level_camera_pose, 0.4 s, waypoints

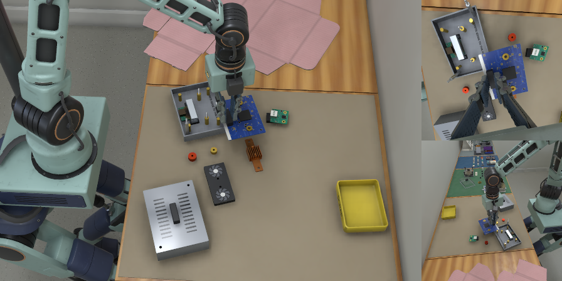R 30 1083 819, -1 100 1, 97 1 25, 13. Base. Camera 1176, -1 82 57, 100 1 0
R507771455499600501597501525013 B500500500

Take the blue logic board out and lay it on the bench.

R528778442500600500597500525000
